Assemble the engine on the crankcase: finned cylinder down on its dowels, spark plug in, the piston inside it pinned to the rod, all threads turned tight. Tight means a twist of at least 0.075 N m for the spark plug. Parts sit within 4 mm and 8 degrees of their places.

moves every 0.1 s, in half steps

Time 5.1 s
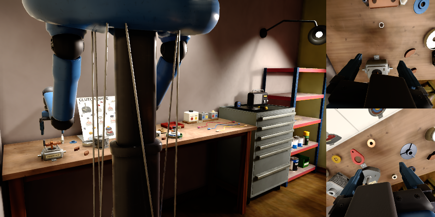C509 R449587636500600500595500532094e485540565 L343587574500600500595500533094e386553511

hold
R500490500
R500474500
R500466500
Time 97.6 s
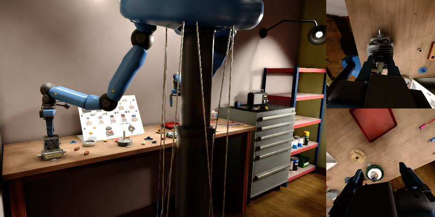C509 R530564702500600500597500522094e558523629 L351580552500600500467500594040e430536548

L499488498
L493470496
L477452492
L459438486
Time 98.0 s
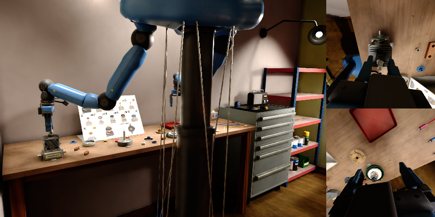C509 R530564702500600500597500522094e558523629 L349574551500600500467500594040e427535548

L440444479500500500520
L424466473
L427484474
L445490482
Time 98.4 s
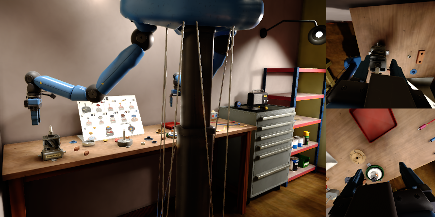C509 R530564702500600500597500522094e558523629 L334566545500600500467500594060e412524546

L468494490
hold
hold
L502498499
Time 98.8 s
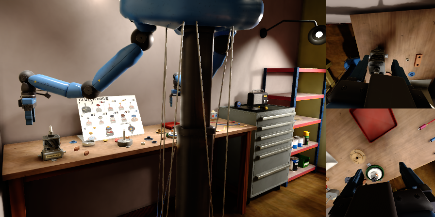C509 R530564702500600500597500522094e558523629 L330565544500600500467500594060e409520546

hold
hold
hold
hold
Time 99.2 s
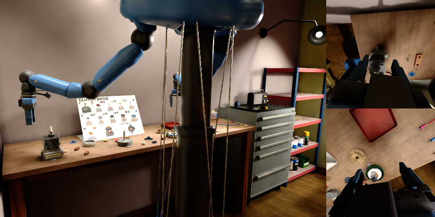C509 R530564702500600500597500522094e558523629 L330565544500600500467500594060e409520545

hold
hold
hold
hold
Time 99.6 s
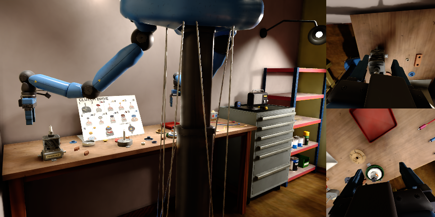C509 R530564702500600500597500522094e558523629 L330565544500600500467500594060e409520546

hold
hold
hold
hold
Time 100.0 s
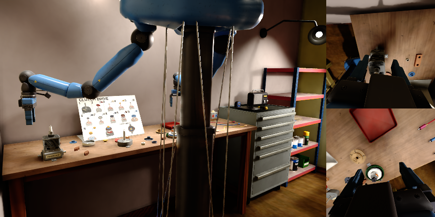C509 R530564702500600500597500522094e558523629 L330565544500600500467500594060e409520545

done
